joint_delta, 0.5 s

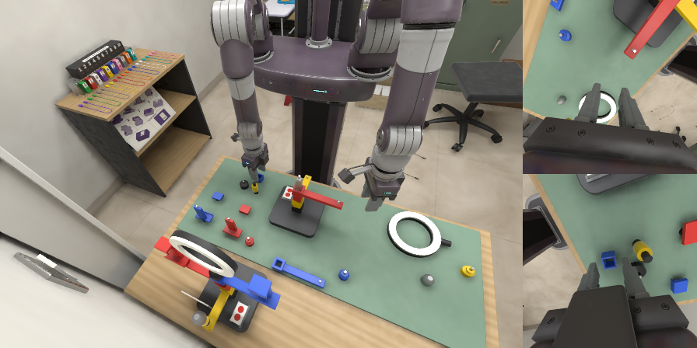R joints -21 39 51 92 7 -1 -70, 326 -90 56, -1 -1 -100, 99 -11 -1, 41. L joints 16 27 32 101 1 20 96, 403 287 191, 1 -1 -100, -92 -40 0, 32. Torso joints 839. Base. Camera 809 228 765, -53 -33 -78, -41 90 -11

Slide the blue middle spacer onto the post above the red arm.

R500463565450497521504500 L604520470455490555528500 B500500500
